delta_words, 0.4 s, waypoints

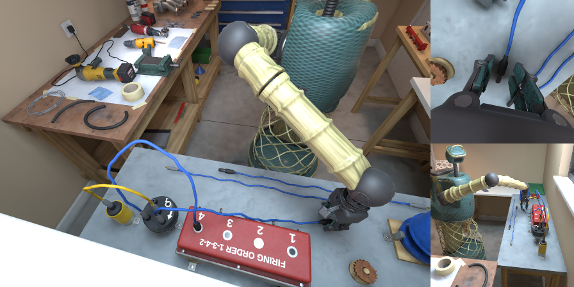R 316 668 196, 0 100 0, 0 0 100, 40. Base. Camera 1536, -6 79 61, 100 8 0

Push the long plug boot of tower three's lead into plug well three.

R left 13 down 28 away 1 ccw 1 B500500500
